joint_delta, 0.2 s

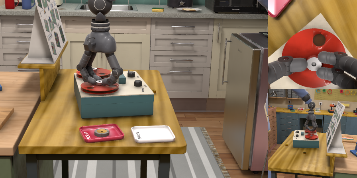R joints 140 -1 -141 103 -31 39 -147, 721 82 101, 0 0 -100, 94 -34 0, 16, tips 0 -20 157, 15 19 159, -15 18 159. Torso joints 548. Base. Camera 355 1443 512, 18 -94 -29, -98 -19 2

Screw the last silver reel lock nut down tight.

R445549586489368473686484t500504498i500496498m500497498 B500500500
